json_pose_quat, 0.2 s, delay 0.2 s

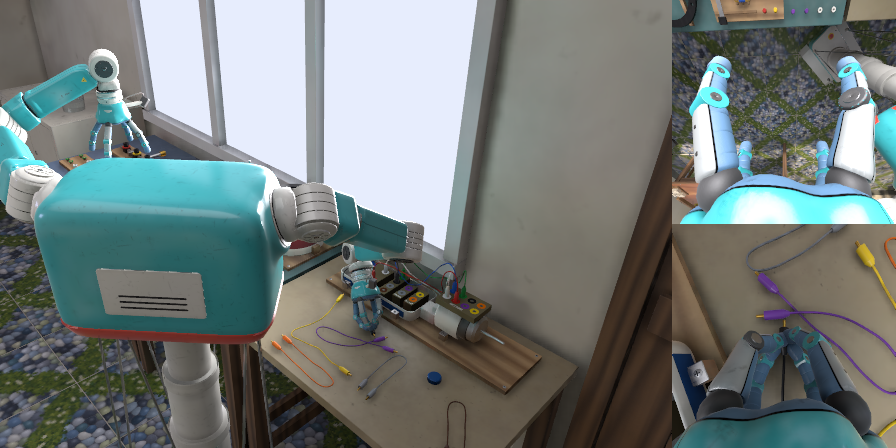R 275 -420 23, -67 -23 -71, 24 84 -50, 2, tips 0 -2 120, 5 0 123, 0 13 120, -13 0 120. L 407 259 474, 0 0 -100, 0 -100 0, 126, tips 0 73 123, 73 0 123, 0 -73 123, -73 0 123. Base. Camera -930 -368 1046, 86 4 -50, 5 -100 2
{"right": {"position": [0.275, -0.420, 0.023], "rotation": [0.327, -0.206, -0.901, 0.200], "gripper": 0.002, "thumb": [0.000, -0.002, 0.120], "index": [0.005, 0.000, 0.123], "middle": [0.000, 0.013, 0.120], "ring": [-0.013, 0.000, 0.120]}, "left": {"position": [0.407, 0.259, 0.474], "rotation": [0.000, 1.000, 0.000, 0.002], "gripper": 0.126, "thumb": [0.000, 0.073, 0.123], "index": [0.073, 0.000, 0.123], "middle": [0.000, -0.073, 0.123], "ring": [-0.073, 0.000, 0.123]}, "base": [0.000, 0.000, 0.000]}

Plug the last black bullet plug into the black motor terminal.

{"right": {"position": [0.274, -0.440, 0.123], "rotation": [0.216, -0.244, -0.929, 0.173], "gripper": 0.000, "thumb": [0.000, 0.018, 0.104], "index": [-0.029, 0.000, 0.090], "middle": [0.000, -0.016, 0.097], "ring": [0.016, 0.000, 0.097]}}
